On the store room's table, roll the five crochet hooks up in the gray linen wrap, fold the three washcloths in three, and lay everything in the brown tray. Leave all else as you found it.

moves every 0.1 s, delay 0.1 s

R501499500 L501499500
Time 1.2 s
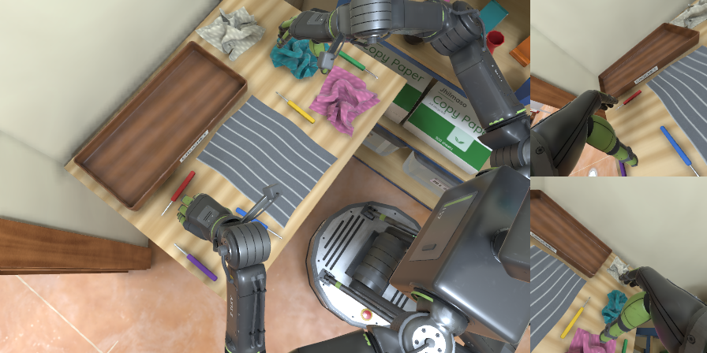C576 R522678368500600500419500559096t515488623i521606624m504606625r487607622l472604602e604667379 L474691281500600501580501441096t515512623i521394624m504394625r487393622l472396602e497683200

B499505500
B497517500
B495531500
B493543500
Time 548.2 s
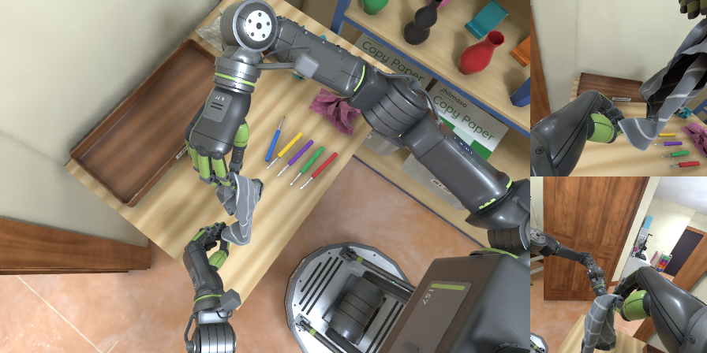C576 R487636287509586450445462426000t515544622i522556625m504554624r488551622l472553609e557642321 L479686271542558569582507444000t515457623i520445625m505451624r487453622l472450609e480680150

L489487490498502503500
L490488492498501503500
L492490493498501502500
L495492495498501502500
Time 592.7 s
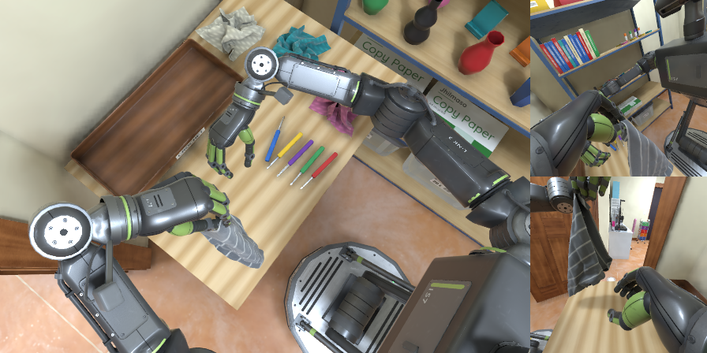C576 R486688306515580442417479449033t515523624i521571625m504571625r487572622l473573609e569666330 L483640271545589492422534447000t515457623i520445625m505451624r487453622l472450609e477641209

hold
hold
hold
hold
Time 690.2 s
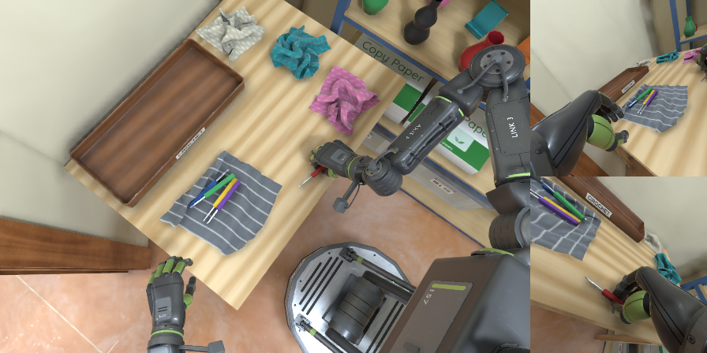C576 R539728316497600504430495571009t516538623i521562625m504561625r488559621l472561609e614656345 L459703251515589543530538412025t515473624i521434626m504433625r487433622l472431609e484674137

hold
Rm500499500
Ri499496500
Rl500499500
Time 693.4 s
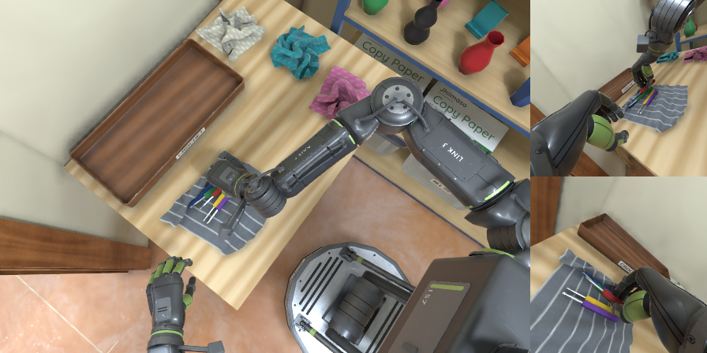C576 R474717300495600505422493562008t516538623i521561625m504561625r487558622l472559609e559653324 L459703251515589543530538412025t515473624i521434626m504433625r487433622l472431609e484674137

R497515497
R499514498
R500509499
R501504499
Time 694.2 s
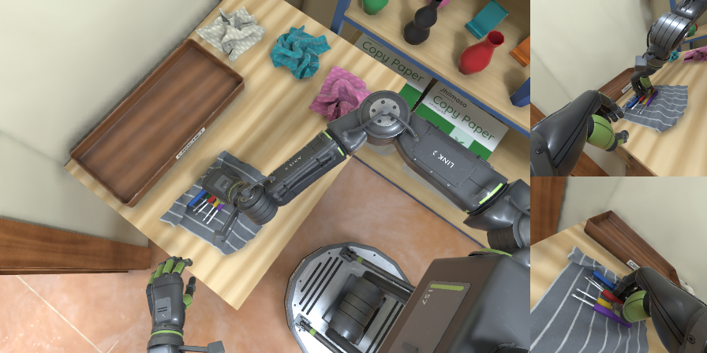C576 R472724299494600505422492562008t516538623i521561625m504560625r487558622l472559609e558658322 L459703251515589543530538412025t515473624i521434626m504433625r487433622l472431609e484674137

hold
Rt500504499i500497499r500499500
Rt501500500i500499500m500499500r500499500
Rt500498500i500502500m500502500r500502500l500502500
Rt500496500i500504500m500504500r500504500l500504500
hold
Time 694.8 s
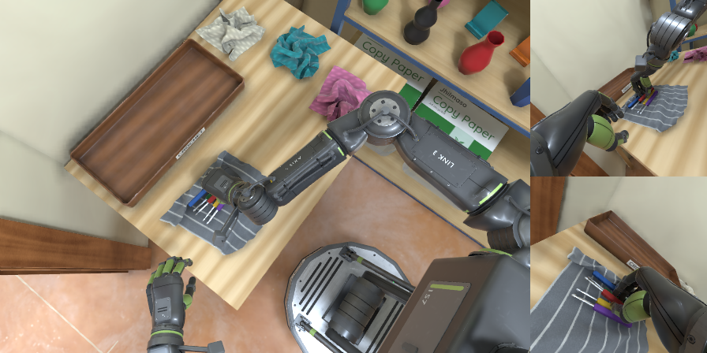C576 R472724299494600505422492562010t516536624i521562625m504560625r487558622l472559609e558658322 L459703251515589543530538412025t515473624i521434626m504433625r487433622l472431609e484674137

Rt500496500i500502500m500502500r500505500l500505500
Rt499496500i500499500r500504500l500506500
Ri500499500
Rm500501500
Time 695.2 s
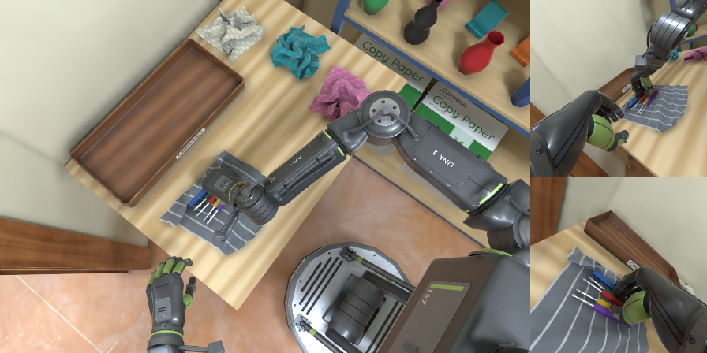C576 R472724299494600505422492562017t516532624i521565625m504564625r487564622l472565609e558658322 L459703251515589543530538412025t515473624i521434626m504433625r487433622l472431609e484674137

Rt500498500i500501500
R502496501t500499501m500501501 L499499502499499500500
R502492501t500499501 L495499506498498499500
R502487501 L491499511498497499500
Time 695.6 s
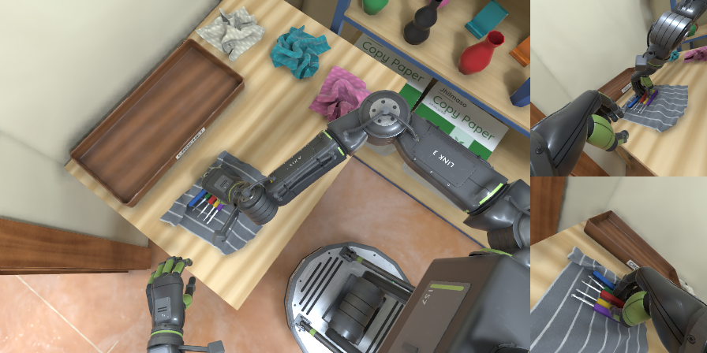C576 R472723299494600505422492562020t515529624i521565625m504565625r487565622l472568609e558657322 L459703251515589543530537412025t515473624i521434626m504433625r487433622l472431609e484674138

R502483501t500499500 L487500514497496499500
R503482505499499500500t500498500i500501501m500501500r500501499l500501500 L485500516496495498500t500501500
R504484512498497501500e509489509 L485501518495494498500
R506488518497495502500t500498500i500502500m500502500r500502500l500502500 L484502521495493498500
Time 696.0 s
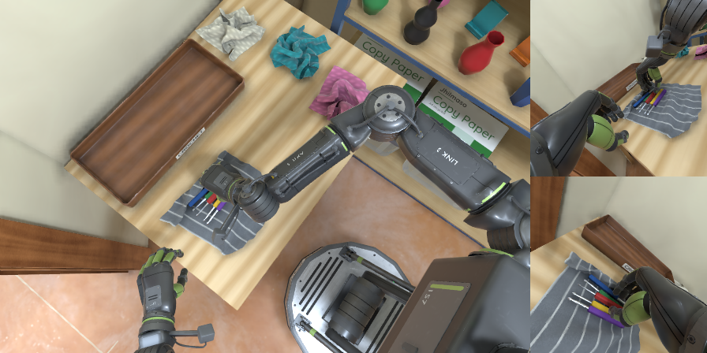C576 R472717300494600504422493562022t515528624i521565625m504565626r487565622l472568609e559654323 L453703256515590540536533413025t515473624i521434626m504433625r487433622l472431609e480676145

R506491523497493503500 L483503523495492499500
R505495525496492504500t500499500m500502500r500502500 L484505523494491499500i500499500m500499500r500499500l501499500
R504495525495491505500l500501500 L486505524494491500500
R504496524495492504500t500499500i500501500r500502500l500501500 L488506524495491500500t500501500i500498500r500499500l500499500
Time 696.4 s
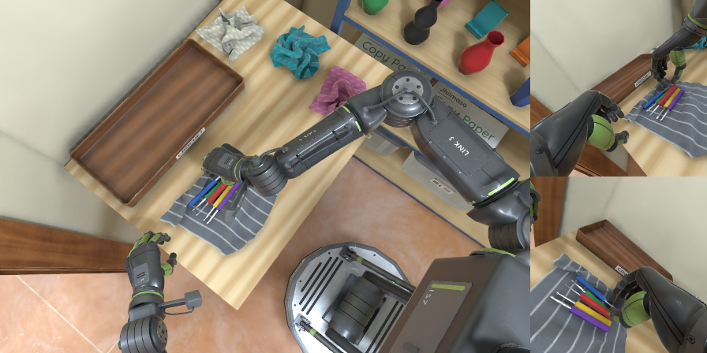C576 R474714310489599498416492553026t515526624i521567625m504568626r487568622l473570609e570653332 L445706267513593533548523415026t515473624i521433626m504433625r487432622l472430609e476677161

R504497524495492504500 L490508523495491500500r500499500l500499500
R504498522496492504500t500498500i500502500m500501500l500501500 L492508522495492501500t500502500m500499500r500499500l500499500
R504499521496493504500 L494509520495493501500l500499500
R503499517497494503500r500501500l500501500 L496508517496493501500i500499500r500499500l500499500
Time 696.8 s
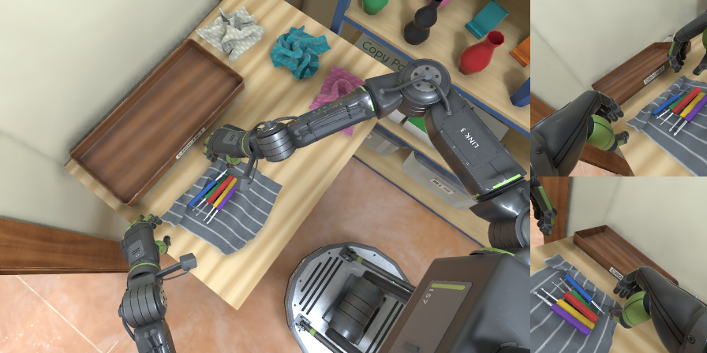C576 R475713319485598490410491543028t515525624i521569625m504569626r487569622l473571609e578654337 L440710276510596527558517420028t515475624i521432626m504432625r487431622l473429609e474678173

R503499514497495502500 L497507514497494501500
R502498509498497502500 L498503509498496501500
L500500504
hold
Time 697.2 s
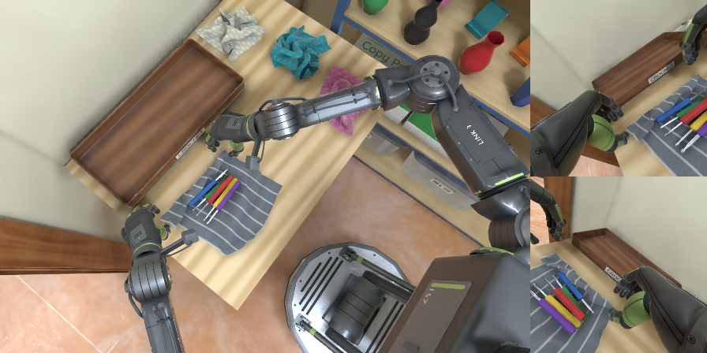C576 R475713325483597485408489538029t515525624i521569625m504569626r487570622l473571609e581655338 L439713282507597524563514424030t515475624i521431626m504431625r487430622l473429609e474678178

R501499499
hold
hold
R501502500500501499500m500501500l500501500e495497498 L502501500498497501500i500501500r500501500
R500504500500502499500t500499500i500501500 L503504501496494501500t501499500r500502500l500502500
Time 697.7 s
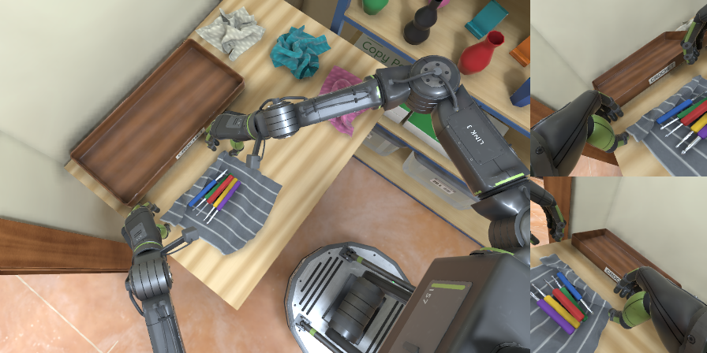C576 R475713325482597485408489538029t515525624i521569625m504569626r487570622l473571609e581655338 L439713282507597524564514424030t515475624i521431626m504431625r487430622l473429609e474679179

R499506500499503499500 L505506504494492501500t501495499i500504499m500502499
R500509500499504498500r500501500l500501500 L505508504492490502500t500497500i500503500m500503500r500502500l500503500
R499510500500503498500 L505508505491488503500t500497500i500503500m500501500
R500511500500503499500 L505511504491488503500m500502500r500502500e500499521
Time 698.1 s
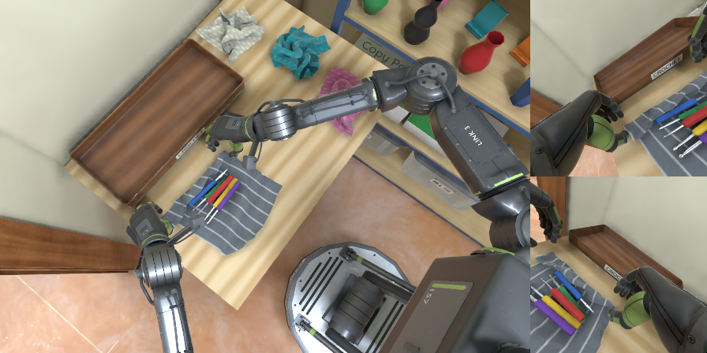C576 R475716325484598485410492543031t514524624i522570625m504570626r487570622l473573609e578656337 L440716283502599515573508432024t515472624i521434625m504433625r487433622l472431609e475678185

R500511500 L505513504493491502500t500497500i500502500
R500510499 L504514503496494501500t500501500i500501500m501500500
R500508498 L503512502t500501500i500499500m500501500
R500510497e495504497 L502513500i500499500
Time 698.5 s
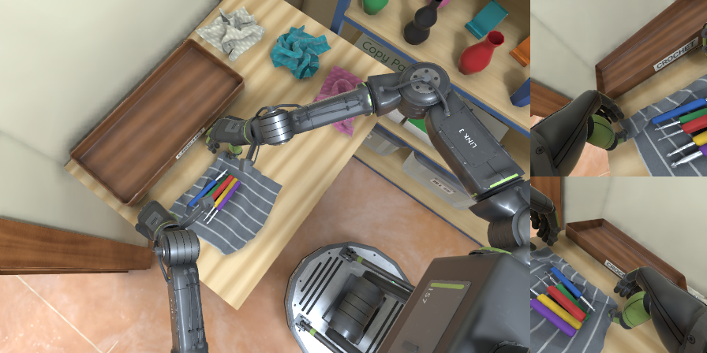C576 R474721325484598485411493545031t514524624i522570625m504570626r487571622l473573609e578659336 L441721284499600506580505441021t515470624i521436625m504434625r487434622l472432609e475679190

R500508498e497502498 L501511500
R500505498 L501508500500500501500
L502504499
L502502499
